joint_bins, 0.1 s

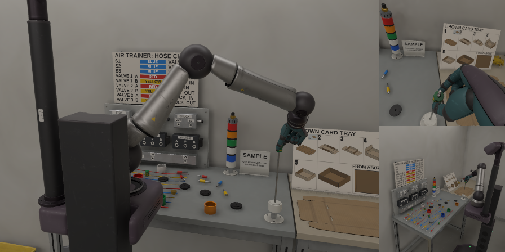R joints 72 38 1 73 47 65 -56, 380 -474 296, 18 38 -90, 90 -44 0, 9, tips 15 28 125, 15 61 125, 7 44 69, -10 41 61, -22 40 55. Torso joints 762. Base. Camera -793 -395 641, 95 21 -24, 22 -98 1

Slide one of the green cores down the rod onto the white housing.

129 135 130 131 131 120 119 0 128 128 128 128 128 128 128 128 128 128 128 128 128 128 128 128 128 128 128
